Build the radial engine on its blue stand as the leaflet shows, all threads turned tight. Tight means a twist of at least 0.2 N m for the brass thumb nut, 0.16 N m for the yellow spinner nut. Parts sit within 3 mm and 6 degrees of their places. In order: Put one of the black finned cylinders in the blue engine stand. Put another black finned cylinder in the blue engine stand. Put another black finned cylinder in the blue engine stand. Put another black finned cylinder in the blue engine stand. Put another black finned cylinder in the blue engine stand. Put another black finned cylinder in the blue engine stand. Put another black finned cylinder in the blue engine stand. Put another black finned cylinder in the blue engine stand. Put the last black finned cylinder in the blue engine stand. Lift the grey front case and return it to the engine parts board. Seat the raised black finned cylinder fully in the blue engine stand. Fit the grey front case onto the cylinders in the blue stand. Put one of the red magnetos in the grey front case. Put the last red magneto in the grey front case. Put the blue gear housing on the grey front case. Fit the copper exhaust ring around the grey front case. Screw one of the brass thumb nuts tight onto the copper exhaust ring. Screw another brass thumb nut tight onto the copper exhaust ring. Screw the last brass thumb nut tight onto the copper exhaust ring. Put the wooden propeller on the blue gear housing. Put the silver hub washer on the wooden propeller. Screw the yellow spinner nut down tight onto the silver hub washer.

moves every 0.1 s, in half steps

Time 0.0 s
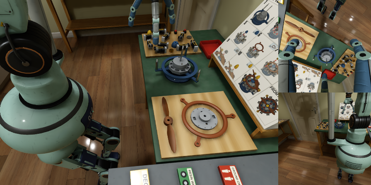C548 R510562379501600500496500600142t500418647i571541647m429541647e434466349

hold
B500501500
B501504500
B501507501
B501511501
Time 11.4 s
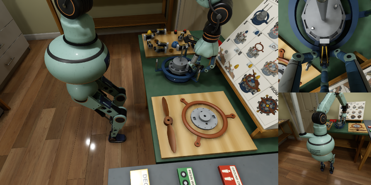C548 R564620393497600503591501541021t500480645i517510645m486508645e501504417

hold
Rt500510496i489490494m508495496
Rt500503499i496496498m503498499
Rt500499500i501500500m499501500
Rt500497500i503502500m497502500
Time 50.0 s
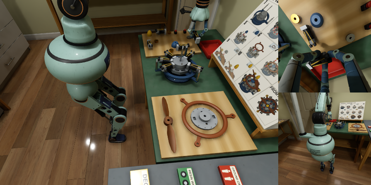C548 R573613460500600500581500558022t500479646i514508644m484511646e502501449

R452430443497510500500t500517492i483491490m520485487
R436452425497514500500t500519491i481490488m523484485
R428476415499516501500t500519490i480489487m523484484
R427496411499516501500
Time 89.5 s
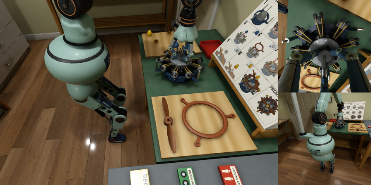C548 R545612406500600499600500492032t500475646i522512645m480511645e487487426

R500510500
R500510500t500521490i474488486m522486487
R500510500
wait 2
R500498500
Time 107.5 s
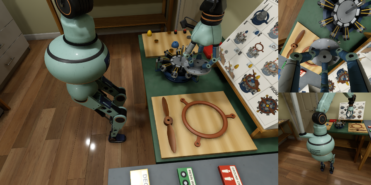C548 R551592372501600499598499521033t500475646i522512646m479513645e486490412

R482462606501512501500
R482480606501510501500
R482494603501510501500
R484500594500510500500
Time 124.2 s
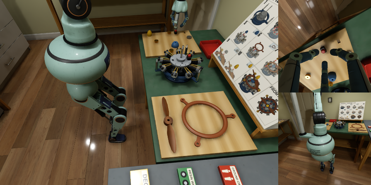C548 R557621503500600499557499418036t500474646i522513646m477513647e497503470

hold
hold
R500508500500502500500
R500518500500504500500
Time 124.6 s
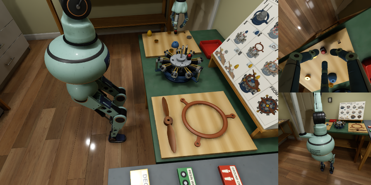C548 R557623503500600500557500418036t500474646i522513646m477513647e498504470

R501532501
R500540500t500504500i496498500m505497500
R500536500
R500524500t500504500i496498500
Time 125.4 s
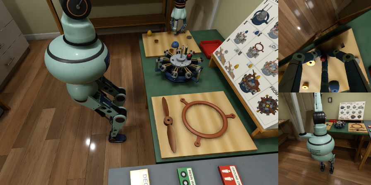C548 R557631503500600500556500417024t500479647i516509647m483510647e501509472

Rt500515493i482490489m520488488
Rt500521489i477486484m525485483
R501498501i484491489m523484484
R501486499t500520490m523483484
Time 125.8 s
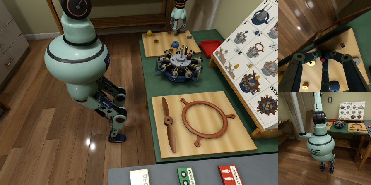C548 R557631503500600500556500417014t500481645i508505642m486510645e501509472

R500470494500494500500t500518491i488493493m520484486
R496444475500476500500t500520490i486492491m523482484
R489424450501454501500t500514494i492495496m516485490
R483412424501432501500t500515493m516484489
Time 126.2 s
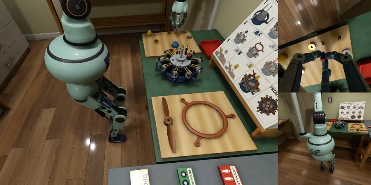C548 R556617495500600500574500433014t500481646i508505642m486510646e496501467

R479410407501416501500t500517492i489494494m518483487
R477418400501408501500t500519490i486492491m520481484
R477434398499404501500t500520489i485492490m521480483
R479460399499404501500
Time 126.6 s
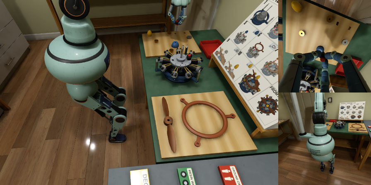C548 R551602476501600501599500488014t500481646i507504642m486510646e485486454

R479484402500408503500
R479494399500406503500
R477498398500404500500
R479500399500406500500
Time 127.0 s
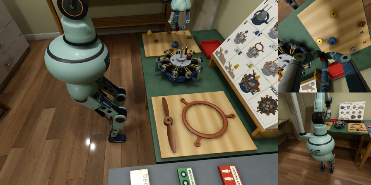C548 R546600451500600501578499562013t500481646i507504642m486510646e480481445

R477500400499406501500
R479502399499406501500i487492491m521479483
R480502400500406500500
R479500402500406500500
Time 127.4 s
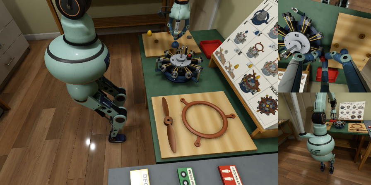C548 R541600429499600501519499598013t500481646i507504642m486509646e477479437

R477500400500406500500
R479500402500408500500
R482506410500414500500
R486524433499434501500t500521489i487493492m521478483
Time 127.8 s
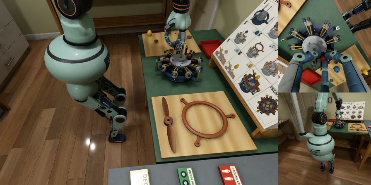C548 R537601409499600501455499589013t500481646i507504642m486509646e476479430

R490542455499458501500
R495544479500480500500
R498538496t500518491i491495494m518479485
R500522500t500514493i496497498m514481489
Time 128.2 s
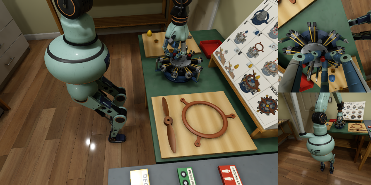C548 R536610405498600501444498583014t500481646i507504642m485509646e481482426

Rt500515493
R500500500t500516492
hold
hold
R499504501499498499500t500518491i494496496m516481487
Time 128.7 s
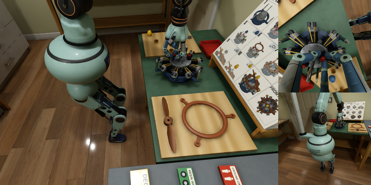C548 R536610405498600500444499583015t500481646i508505643m485508646e482483426

R499508501498498496500
R500510500
R499508499t500519490i493496496m517480486
R497506500t500520489i492495495m518479484
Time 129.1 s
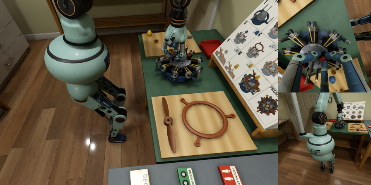C548 R536611405500600500443501582014t500481646i507504642m485508646e482483426

R494506500t500522488i490494493m521478482
R493506499t499521489i490493493m522478482
R492506500m521478482
R496508499
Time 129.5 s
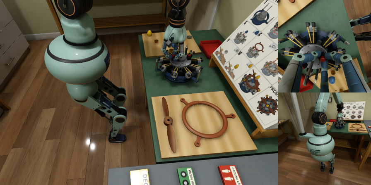C548 R534612405501600500443501582014t500481646i507504642m485508646e481482427

R501508499
R503504500
R504502501t499521489i491494494
hold
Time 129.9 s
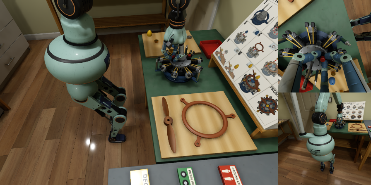C548 R535613405500600500443500582014t500481646i507504642m485508646e482483426

R501502501
hold
hold
R500500500t499521489i492494495
hold
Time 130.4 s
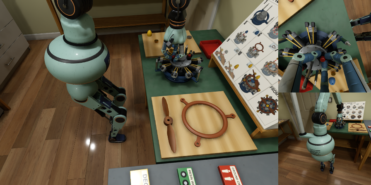C548 R535613405500600500443501582014t500481646i507504642m485508646e482483426

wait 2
Rt500513494i495496497m514486491
Rt500502499i499499500m502497499
R503502500t500498500i501501500m499501500
Rt500497500i503502500m497502500
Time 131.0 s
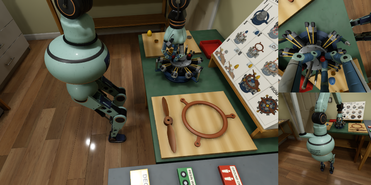C548 R535613405500600500443500582016t500479646i508505643m484510647e482483426

Rt500496500i504502500m496502500
R500502500
hold
Rt500501500i504502501m497501500
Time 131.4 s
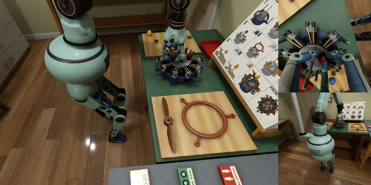C548 R535613405500600500443500582024t500476646i511507643m481511646e482483426

hold
hold
R500498500
hold
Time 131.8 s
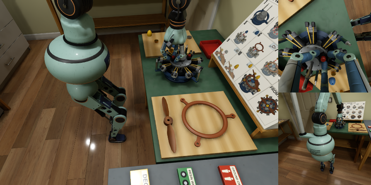C548 R535613405500600500443500582027t500477646i515508643m479512646e482483426

Rt500499500i503502501
Rt500498500i505503502
Ri506503502m500501500
R500496500i505503502
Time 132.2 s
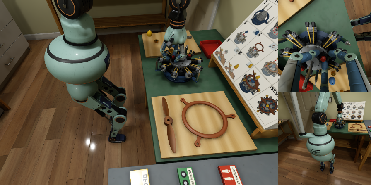C548 R535613405500600500443500582031t500475646i519511645m478512646e482483426

R500486500
R500468500t500500501
R501444501
R503426511500502500500t500491500i509505500m492504500
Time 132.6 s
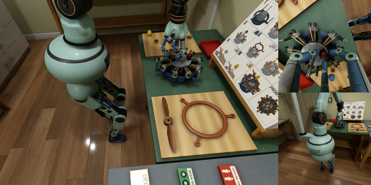C548 R535606405501600500443501582034t500475647i521512646m478513646e478480428

R506424532500504500500
R514436556500508500500t500492500m493504500
R522458583500512500500
R526482599501514501500
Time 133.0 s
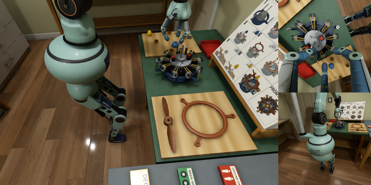C548 R537593414501600499447501585051t500466646i529517646m471517646e471475434

R526504605501514501500
R526524605501514501500
R526546605501514501500
R527564606500516500500
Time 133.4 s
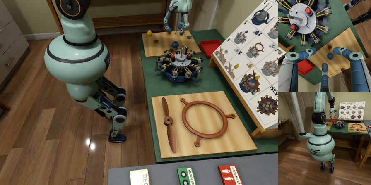C548 R544597440500600499458501591053t500466647i530517646m470517646e476478440

R529574605501516499500
R524578598501514499500
R519576577501510499500
R512568552503506500500
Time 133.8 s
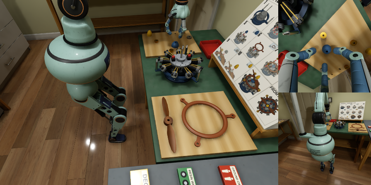C548 R549613461500600499467501594053t500466647i530517646m470517646e489488449

R505548524
R502528507501502499500
R500512500
hold
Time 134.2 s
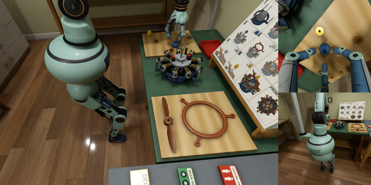C548 R550620464500600500469500595053t500466647i530517646m470517646e493492451

hold
hold
R500504500
R501512501
R501524501
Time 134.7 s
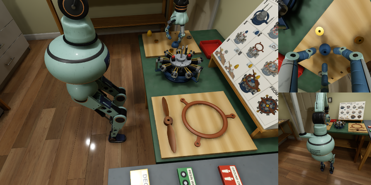C548 R550621464500600500469500595053t500466647i530517646m470517646e494493451

R501532501
R500536500
R500534500t500505500i496498500m505497500
R500526500i491495500m508495500
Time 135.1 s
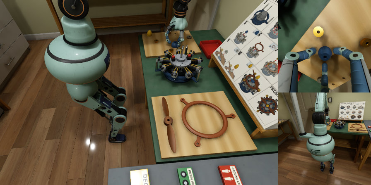C548 R550629464500600500469500595051t500466647i530517646m471517646e498497452

R500516500t500505500m504498500
R500508500t500505500i496498500m504497500
Rt500501500i499500500m501499500
Rt500505498i493496497m508495497
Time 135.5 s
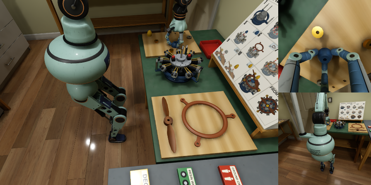C548 R550631464500600500469500595038t500473646i524513646m476513646e499498453

Rt500513495i483490493m518490492
Rt500520491i474485486m526485485
Rm526485485
R500500500t500519491i475486486
R500492500m525486486
R500478497t500516493i478488488m523488488
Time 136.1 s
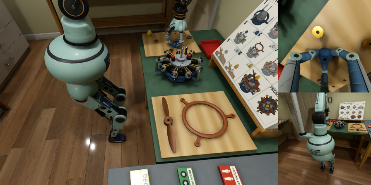C548 R550630464500600500469500595035t500475645i523513646m478512646e498498452

R498456485500502500500t500512495i482490492m518491492
R497436468500504500500
R495424444500506500500
R494422421500510500500t500513495i481490491m519489491
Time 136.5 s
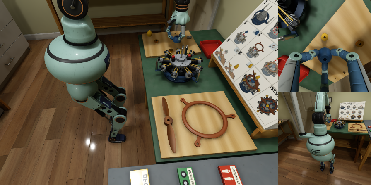C548 R549615455501600500473500596036t500474646i523513646m478513646e491490448

R493418404500512500500
R491420400499512501500t500515494i478488489m522488489
R491420400499512501500t500517492i476487487m524487487
R493424398499512501500t500518492i474486486m526486486
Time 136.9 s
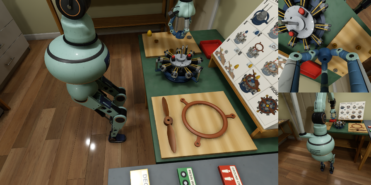C548 R547597433501600500482500598035t500475646i523513646m478512646e480481439

R493440398499510501500
R494458400499510501500
R496480407499512501500
R495496420499510501500
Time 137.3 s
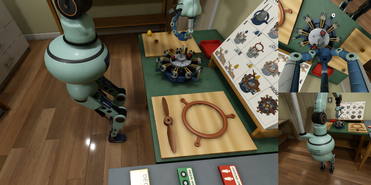C548 R546590414500600500489500599035t500475646i523513646m478512646e475478432

R496510445500506500500
R497520470499504499500t500513495i481490491m519491491
R498516487t500512496i482491492m518491492
Rt500512495
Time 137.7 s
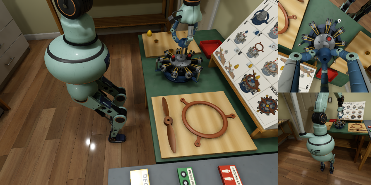C548 R545593406500600500492500600036t500474646i523513646m478512646e477479429

Ri482491491
hold
hold
R503504500499500501500
R504508501
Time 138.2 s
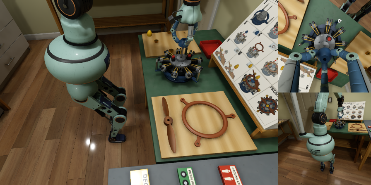C548 R545593406500600499492501600036t500474646i523513646m478512646e477480429

R504512501
R500512500
R500510500t500513495i480490491m519490491
Rt500515494i478489489m522489489
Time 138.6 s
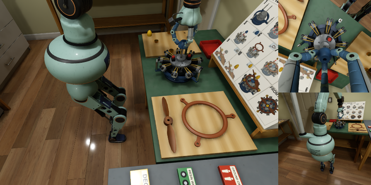C548 R545595406500600499492501600036t500474646i523513646m478513646e479481429

Rt500512495i481491491m518491491
Rt500514494i478490490m520489490
R501502501t500518492i475488487m524487487
R501510501t500516494i477489489m521489489
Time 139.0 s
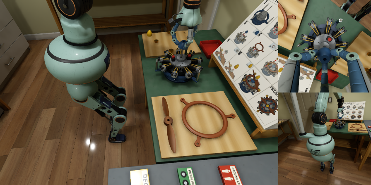C548 R545596406500600499492501600035t500474646i523512646m478512646e479481429

R503520500t500517493i475488487m524487487
R503538500t500518492i474487486m525487486
R501552501
R503552500m524486486
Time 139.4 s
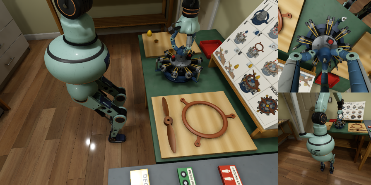C548 R545604406500600499492501600035t500474646i523512646m479513646e483483428

R501542499i473488486
R501526501
R501516501
hold
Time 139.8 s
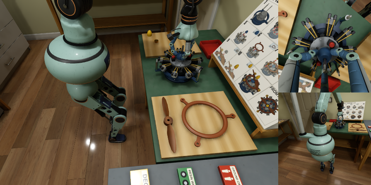C548 R545609406500600499492501600035t500474646i523512645m479512646e486486427

hold
Rt500517493i477490489m520489489
Rt500505499i486495495m511494496
Rt500473504i518513505m479512505
Rt500437495i549530499m453527500
Rt500425485i568540485m435538488
